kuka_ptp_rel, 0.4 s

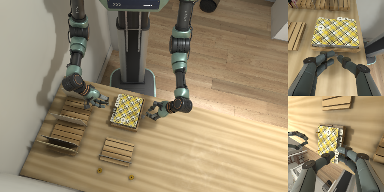R joints 0 8 100 40 -92 99, 440 -151 145, 10 54 -84, -5 -84 -54, 6, tips 0 -12 145, 12 12 146, -12 11 146. L joints 17 -1 69 36 -96 -14, 469 93 101, -16 -60 -79, -97 26 0, 7, tips 0 12 145, 12 -11 147, -12 -12 147. Torso joints 887. Base. Camera 908 -8 1245, -42 5 -90, 2 100 5

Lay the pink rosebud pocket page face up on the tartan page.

R: PTP_REL {A1 14.26, A2 4.25, A3 -8.63, A4 -2.33, A5 -11.64, A6 -19.92}
R: GRIP(7.6)
L: PTP_REL {A1 -0.32, A2 0.01, A3 0.56, A4 0.03, A5 -0.13, A6 0.08}
L: GRIP(6.4)
